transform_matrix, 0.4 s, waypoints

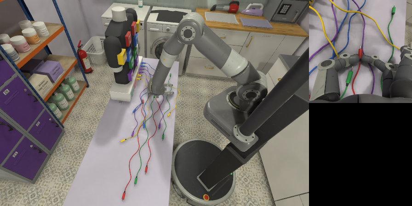R 576 145 9, 46 -43 -78, -53 -84 15, 4, tips 0 -15 158, 30 115 165, 0 12 161, -30 116 164. Base. Camera -99 689 887, 51 -39 -76, -58 -82 3
matrix: 0.717 -0.526 0.458 0.576 -0.342 -0.837 -0.426 0.145 0.608 0.149 -0.780 0.009; gripper: 0.004; thumb: 0.000 -0.015 0.158; index: 0.030 0.115 0.165; middle: 0.000 0.012 0.161; ring: -0.030 0.116 0.164
base: 0.000 0.000 0.000

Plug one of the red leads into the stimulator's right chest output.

matrix: 0.717 -0.526 0.457 0.576 -0.341 -0.837 -0.428 0.144 0.608 0.151 -0.780 0.037; gripper: 0.000; thumb: 0.000 -0.001 0.149; index: 0.030 0.102 0.173; middle: 0.000 -0.011 0.146; ring: -0.030 0.103 0.173
